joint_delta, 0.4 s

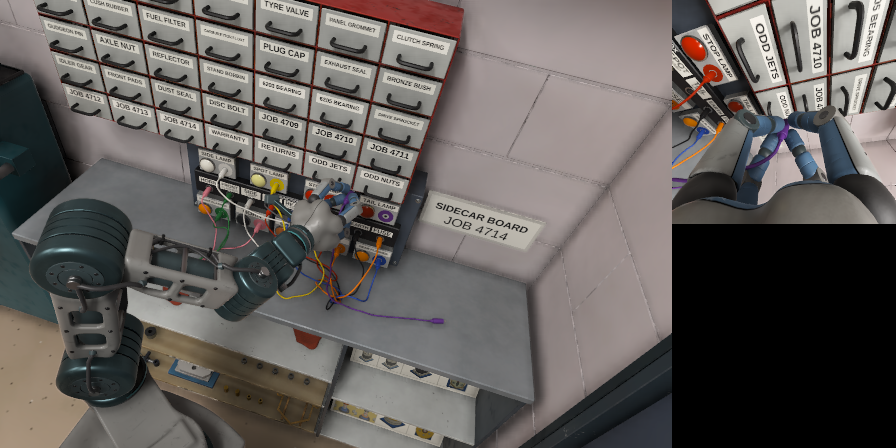R joints -62 124 0 127 -52 -20 30, 564 -127 1066, 96 -26 -8, -18 -84 52, 6, tips 0 -12 156, 20 0 158, 0 13 157, -21 0 157. Torso joints 442. Base. Camera -97 -232 1644, 70 12 -70, 31 -94 14

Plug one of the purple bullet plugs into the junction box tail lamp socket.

R532527686541348483178494t500528481i500500500m500458465r500500500 B500500500
